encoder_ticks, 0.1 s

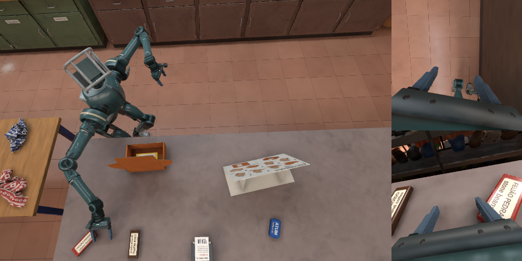R joints 67 99 -80 65 -131 42 64, 308 -885 24, 25 -79 -56, -95 -31 2, 85. L joints 127 65 -106 130 -81 87 63, 378 244 88, 27 0 -96, 0 -100 0, 85. Torso joints 302. Base. Camera 892 -711 1414, -12 40 -91, 98 20 -4
2807,3177,1136,2792,559,2529,2775,85,3493,2790,838,3527,1123,3037,2764,85,302,0,0,2048

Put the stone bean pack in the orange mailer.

2805,3203,1143,2839,554,2584,2812,85,3493,2790,838,3527,1123,3036,2764,85,302,0,0,2048
